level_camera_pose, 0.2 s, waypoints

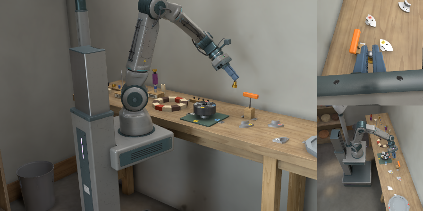R 332 512 1876, 60 72 -34, -47 -2 -88, 8. Base. Camera 720, -1 32 95, 100 4 0
R583628719560572466453498412008 B500500500

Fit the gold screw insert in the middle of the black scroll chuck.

R570628722558570458443498418000
